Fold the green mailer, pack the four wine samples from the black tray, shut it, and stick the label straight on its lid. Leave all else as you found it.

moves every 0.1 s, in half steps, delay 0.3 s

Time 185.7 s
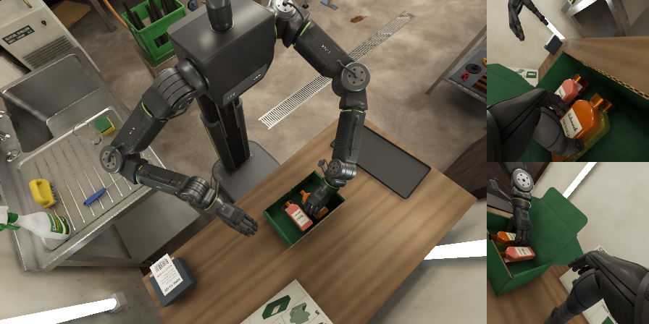C564 R483695286529594483581466452081t513490603i518589604m504590605r489590602l476587586e382661334 L548727307508599489580500560047t512491604i518432605m503431605r489431602l477436592e574649389

hold
Rt500503501i500497501m500496500r500497500l501498501 Lt501483498i500509499m500505499
Rt500509501i500491501m500491500r500491500l501494503 Lt500495500i500503500m500502500r500501500
Rt500512501i500488501m500488500r500488500l501492504 Lt500501500i500499500m500499500r500499500l500499500
Rt500512500i500489500m500488500r500489500l500493503 Lt500501500i500498500m500498500r500498500l500498500
Rt500511500i500490500m500488500r500488500l500492503 Lt500501500i500498500m500498500r500497500l500497500
Rt500512500i500489500m500488500r500488500l500491502 Lt500502500i500498500m500497500r500497500l500497500
Rt500513500i500489500m500488500r500488500l500488501 Lt500506500i500494500m500494500r500494500l500492500
Rt500511500i500489500m500488500r500488500l500487500 Lt500507500i500493500m500493500r500493500l500490499
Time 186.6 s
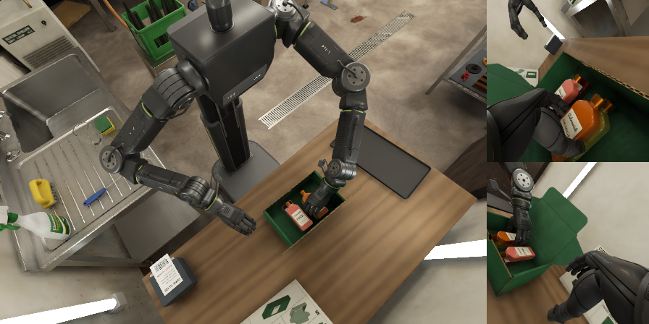C564 R483695286529594483581466452060t513503605i518575606m504576605r489577602l477579590e382661334 L548727307508599489580500560051t512493604i518430605m503430605r489430602l477435592e574649389

Rt500509500i500495500m500495500r500495500l500489500 Lt500504500r500495500
Rt500503500i500494500m500495500r500495500l500495500 Lm500498500
Rt500503500l500497500
Rt500504499i500495499m500497499
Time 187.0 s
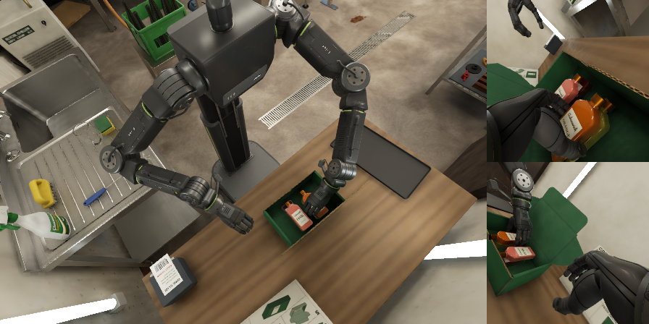C564 R483695286529594483581466452032t513517605i518561606m504561605r489561602l477564592e382661334 L548727307508599489580500560063t512499605i518424605m503423605r489423602l477425591e574649389

Rt501513497i500492498m500495499
Rt500501500i500501500m500499500
R505494503500500498500t500497501i500503501 L499496504
R528474504502502493500i500504501 L499488504
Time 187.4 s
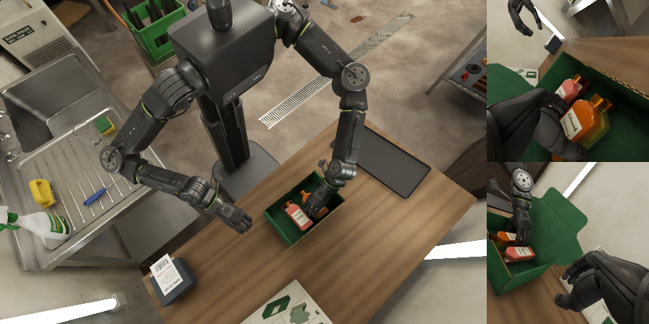C564 R483695286529594483581466452019t513524604i518554605m504556605r489558602l477559592e382661334 L548727307508599489580500560065t512500605i518422605m503422605r489422602l477424591e574649389

R555452505505504486500m500501500 L501472504500496500500t500497500i500504500m500503500r500503500l500506501
R582428507510506481500 L503438503501482504500t500491500i500509500m500509500r500508500l500512501
R601412508511508477500 L506410509499464506500t500488500i500512500m500512500r500511500l500513501
R609404508512508474500 L522398530498444511500t500489500i500512500m500512500r500512500l500505500e556378527
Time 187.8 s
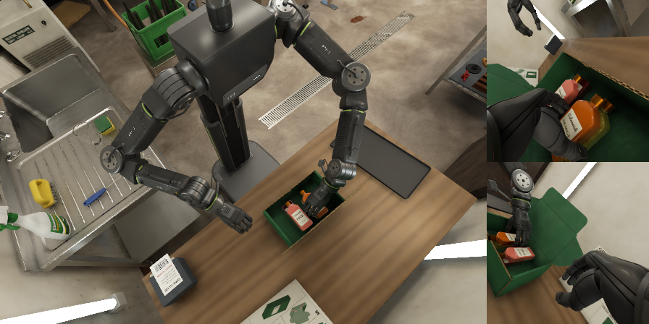C564 R485694286531594483580465451022t513522605i518557606m504556605r489558602l477559592e384662333 L548726307508599489580500560065t512500605i518423605m503422605r489422602l477424591e575648389

R613402507512508472500 L539406556499430513500t500489500i500507500r500511500l500504500e561366549
R613400509511508470500 L559428589498422517500t500495500i500505500m500506500r500505500e566392583
R615400509513510470500 L570448610499420521500t500497500i500504500m500504500r500504500
R617400508513510470500 L579458621497418521500i500501500m500501500
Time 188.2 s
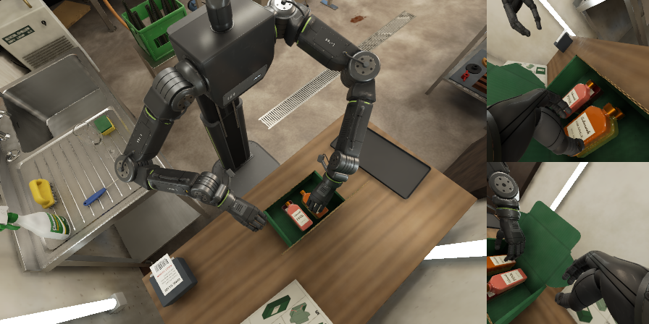C564 R500681286541590487573459446023t513522605i518557606m504557605r489558602l477559592e398671325 L550714308508599490567502574039t512487605i518436605m503436605r489435602l477436592e583633393

R621404505513510470500 L587462619496418524500t501491498i500505499m500503499
R623422488513510470500 L593454593493418529500t500498500i500501500m500501500
R622446468511508470500 L594444563489420538500t501492498i500505499m500503499
R599472459510508475500 L592436531486422545500t500502500i500498500m500499500
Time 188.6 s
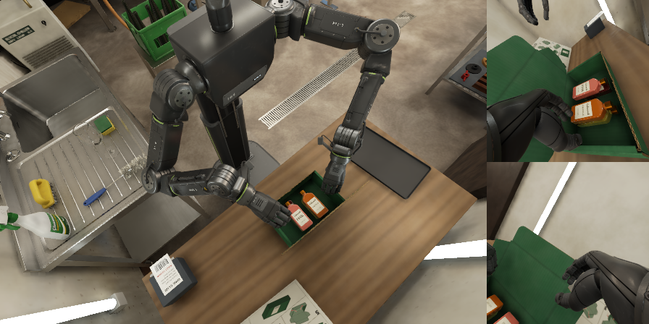C564 R521664287555583491562452438023t513522605i518557606m504557605r489558602l477559592e420679319 L562704326501600491525508597028t513481604i518441605m503440605r489440602l477438592e593629415

R571490462506506482500 L589430509482424552500m500499500e504500573
R539500474503504489500 L585426496480426554500t499504501i500497501e501500553
L582424492478428555500
L577430485476428553500
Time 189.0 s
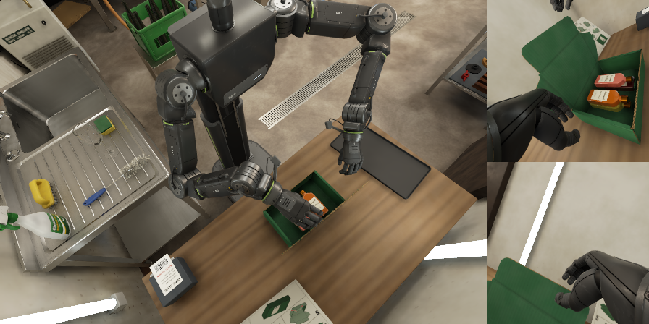C564 R538657282566575493553448433023t513522605i518557606m504557605r489558602l477559592e438681317 L576695333484597482481515597025t513479604i518441605m503441605r489440602l477438592e596631433

L569440479476428553500
L552464459476428553500
L535488442478432553500
L518504440481444542500
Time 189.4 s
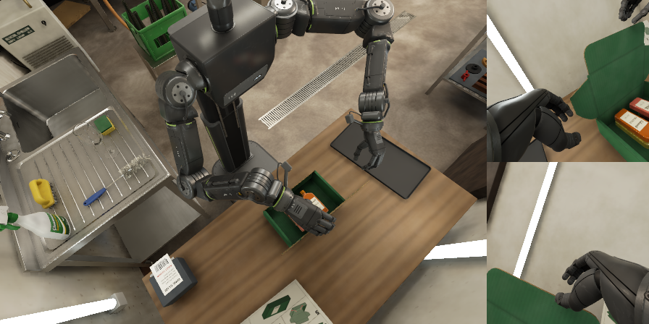C564 R541657280567574493551447432023t513522605i518557606m504557605r489558602l477559592e440681317 L588684330468587462441513580028t512481604i518440606m503441605r489440602l477438592e596633439

L507508451487460530500
L499506471492476516500
hold
hold
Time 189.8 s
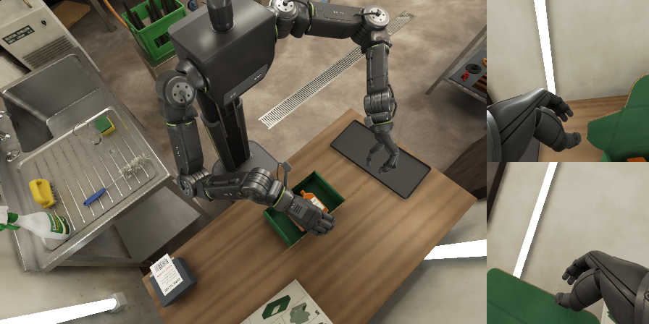C564 R541657280567574493551447432023t513522605i518557606m504557605r489558602l477559592e440681317 L593682322463574444419503558028t512481604i518440606m503441605r489440602l477438592e594640435

hold
R498498500
hold
hold
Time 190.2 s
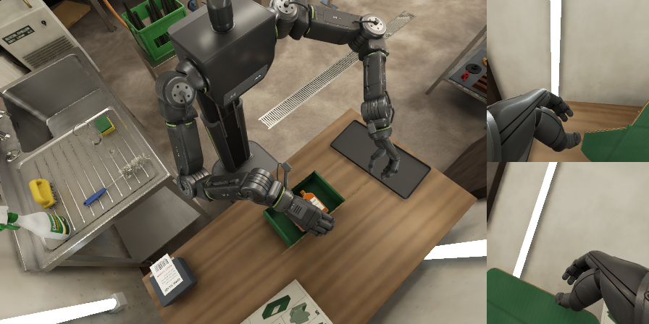C564 R541657280567574493551447432023t513522605i518557606m504557605r489558602l477559592e440681318 L593683319463571440414500552028t512481604i518440606m503441605r489440602l477438592e594642433

hold
R496498501
R494496501
hold
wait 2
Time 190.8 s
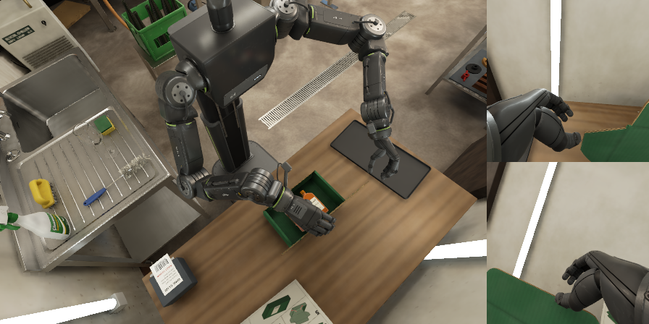C564 R541657280567574493551447432023t513522605i518557606m504557605r489558602l477559592e440681317 L593683319463571440414500552028t512481604i518440606m503441605r489440602l477438592e594642433

R498528500t500504500i500496500m500498500r500497500l500497500
R498554500t500506500i500494500m500495500r500494500l500495500
R496562501i500494500
R497550503t500505500i500494500m500495500r500494500l500495500
R497534503t500505500i500494500m500495500r500494500l500495500
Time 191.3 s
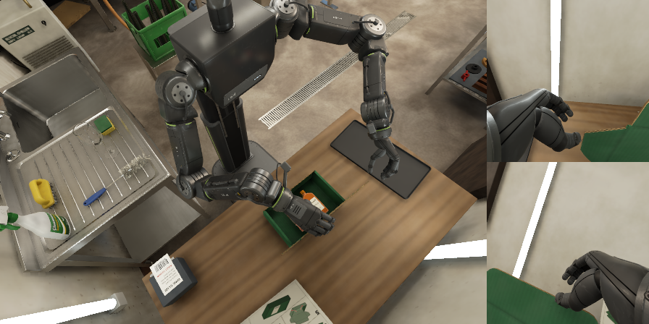C564 R540659280567574493551447432020t513523605i518555606m504556605r489556602l477558592e439682319 L593683319463571440414500552028t512481604i518440606m503441605r489440602l477438592e594642433

R497522503t500505500i500494500m500495500r500494500l500495500
Rt500505500i500493500m500495500r500494500l500495500
Rt499500500i500498499m500495500r500494500l500495500
R497504503498500499500m500495500l500495500
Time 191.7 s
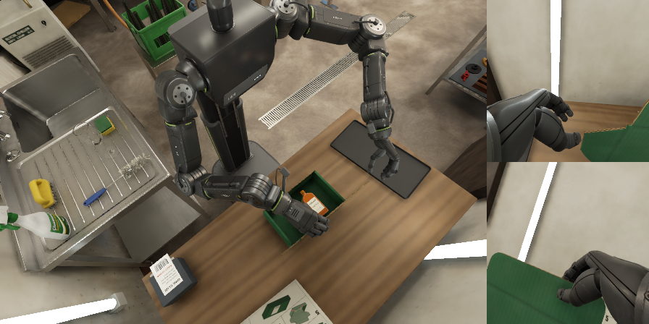C564 R540667280567574493551447432005t513530605i518548606m504549605r489548603l477551592e437684322 L593683319463571440414500552028t512481604i518440606m503441605r489440602l477438592e594642433

R495504505492500494500t500507498i499492498m500500499r500495499l500493500
R491504513482500486500t501516494i499490497m500499498
R484504518470500477500t502522491i499485495m500498498
R481508523462500470500t502524490i499485494
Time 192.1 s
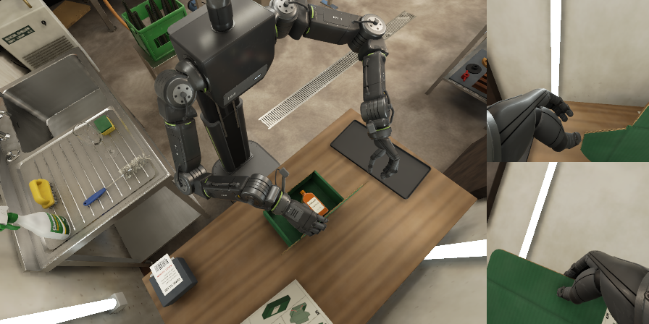C564 R540668280568573493551446432003t513530605i518547606m504543605r489542603l477545592e436685322 L593683319463571440414500552028t512481604i518440606m503441605r489440602l477438592e594642433

R480512526457500467500m500498499
R480516526456500465500t501523490
R480520526455500466500i498487495
R483526523454502464500
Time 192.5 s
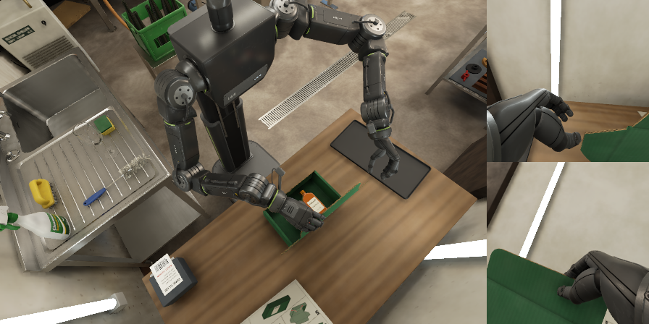C564 R538668282575564483544432442000t514531605i518545606m504543604r489540602l477541592e431689330 L592683319463571440415500552028t512481604i518440606m503441605r489440602l477438592e594642433

R482534521454502464500
R486542518456502463500r501497499l501499499
R487550515456500465500t500516493i500490496r501498499
R492554510461500468500t500505499i500497499m500499500r500499499l500499500
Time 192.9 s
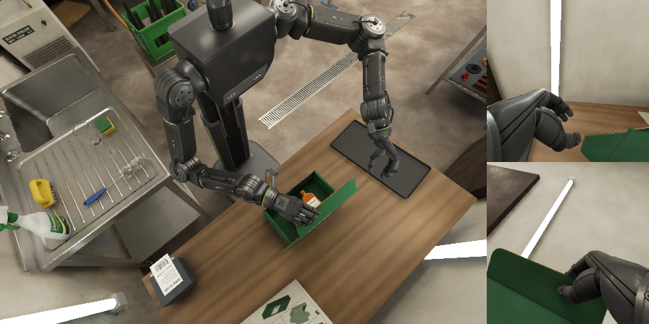C564 R535670286586541469529412463000t514533604i517546606m504543604r489540602l477542592e427693340 L592683319463571440414500552028t512481604i518440606m503441605r489440602l477438592e594642433

R495558505469500473500t500498501i500501500m500499500r500499499l499500500
R499554504t500496501i499501500m500500499r500499499l500501500
R499548504494500493500t500496500i500502500m500500499r501499499l499501500
R499540504502500501500t500496500i500503500m500501499r501500499l500501500
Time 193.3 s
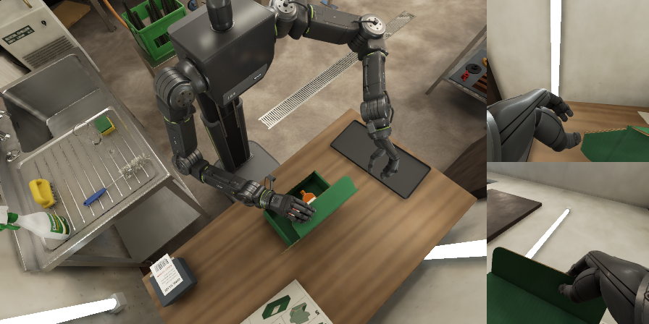C564 R534676288591519462513402484000t514534604i517547606m503545605r488544603l476544593e429695346 L592683319463571440414500552028t512481604i518440606m503441605r489440602l477438592e594642433

R499536506507500504500t500494500i500507500m500505500r500503498l501504499
R499534506510500506500t499490500i500511499m500510500r501510498l501518499
R501532506510500506500t499490500i500511499m500516500r501512498l502518498
R501530506510500506500m501514500r502509497
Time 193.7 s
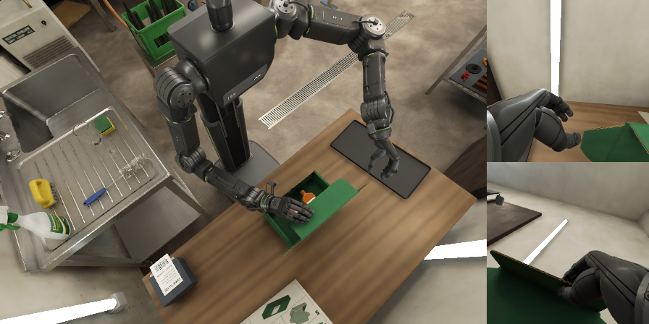C564 R534682289591515462511402486008t514528605i517550606m503548604r488549604l476548593e430696348 L592683319463571440414500552028t512481604i518440606m503441605r489440602l477438592e594642433

R501522506508500506500i501503500m501510500r502507497l501504499
R496500509508500506500r503502498l499499500
R490476517508500506500t500504500i500499500m500503500r501503500l499499501
R472460529t500510498i500496499m499498500r500500502l499498501
